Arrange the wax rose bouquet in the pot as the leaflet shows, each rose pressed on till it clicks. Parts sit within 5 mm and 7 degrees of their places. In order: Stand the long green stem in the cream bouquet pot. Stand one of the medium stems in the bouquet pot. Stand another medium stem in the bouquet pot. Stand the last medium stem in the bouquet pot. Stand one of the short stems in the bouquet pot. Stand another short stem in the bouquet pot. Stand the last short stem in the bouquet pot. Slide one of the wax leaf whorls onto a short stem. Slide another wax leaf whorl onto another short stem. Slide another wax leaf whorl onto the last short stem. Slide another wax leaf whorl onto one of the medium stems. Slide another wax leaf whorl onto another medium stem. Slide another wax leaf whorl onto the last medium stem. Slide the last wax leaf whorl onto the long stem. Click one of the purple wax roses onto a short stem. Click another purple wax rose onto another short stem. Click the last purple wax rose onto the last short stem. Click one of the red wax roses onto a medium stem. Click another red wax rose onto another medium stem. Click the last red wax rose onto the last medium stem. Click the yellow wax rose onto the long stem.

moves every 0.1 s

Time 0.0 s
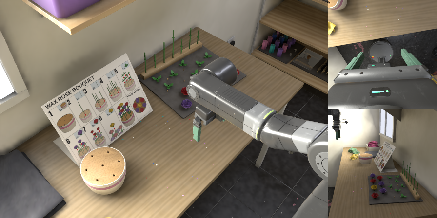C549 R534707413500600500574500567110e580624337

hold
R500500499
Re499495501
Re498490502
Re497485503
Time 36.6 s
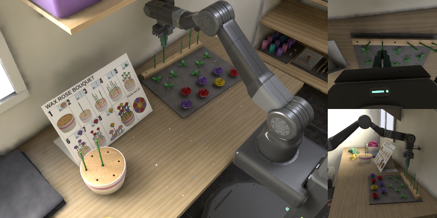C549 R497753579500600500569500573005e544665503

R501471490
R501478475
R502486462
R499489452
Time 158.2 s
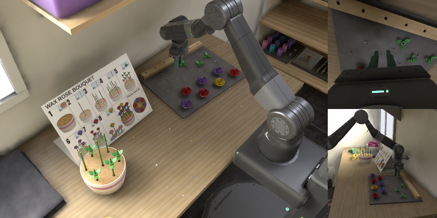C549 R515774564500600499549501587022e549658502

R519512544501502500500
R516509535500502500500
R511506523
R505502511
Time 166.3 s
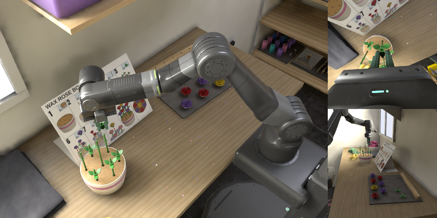C549 R443731432500600500595500531015e531643426

R505508487
R505509488
R503508494
R502509499
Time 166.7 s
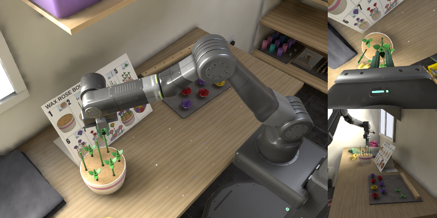C549 R444735428500600500595500531015e531644424

R501509500
R501510500
R502512500
R502516500
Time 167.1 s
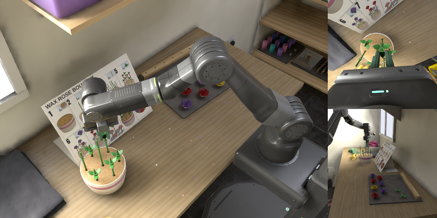C549 R444740428500600500595500531015e530645424

R502518500
R502515500
R501510500
hold
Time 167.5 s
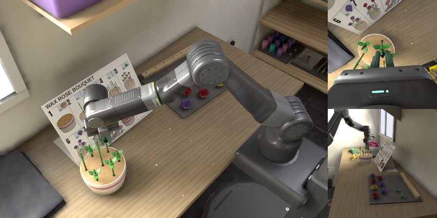C549 R444747428500600500595500531015e528647423

R502501500
hold
hold
R501499500500500500507
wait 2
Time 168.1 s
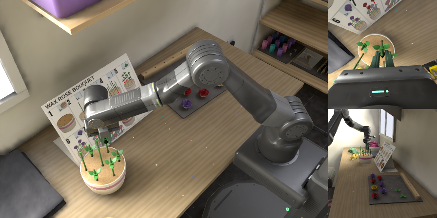C549 R444747428500600500595500531015e528647423

hold
hold
hold
hold
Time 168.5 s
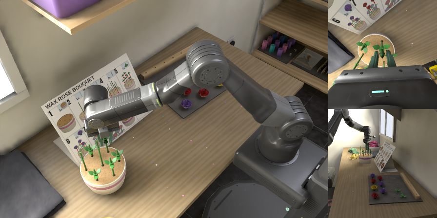C549 R444748428500600500595500531022e528647423

hold
R501489500
R501478500
R502469500
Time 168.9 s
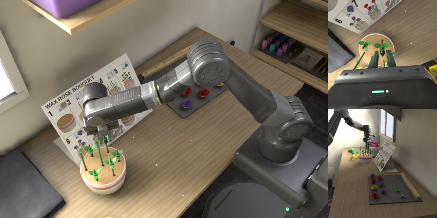C549 R444743428500600500595500531022e529646424

R504468502
R509479511
R515491522500501500500
R523501534500502500500
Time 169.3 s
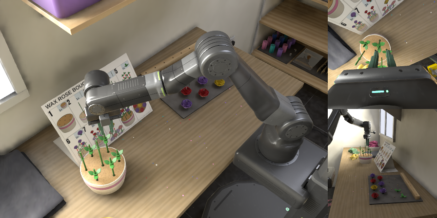C549 R447735431500600500595500530022e534641426

R528505542500502500500
R531509545500502500500
R531512545500503500500
R530513545500503500500
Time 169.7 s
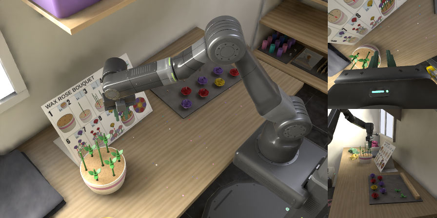C549 R460739451500600500596500527022e540635435

R530513545501503500500
R530513545501504500500
R531513544500504500500
R531513544500503500500
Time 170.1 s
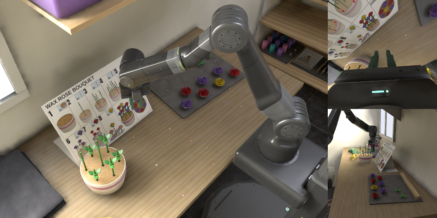C549 R470744468500600500598500522022e544633444

R530513545501503500500
R530513545501504500500
R531513544500504500500
R531513544500503500500
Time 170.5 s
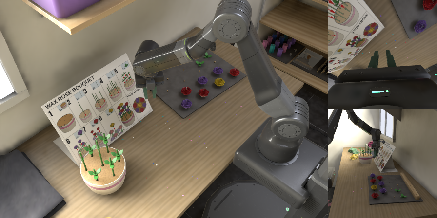C549 R484751490499600500599501516022e546632454

R530513544500503499500
R530513545501504500500
R530513545501504500500
R530513544500503500500
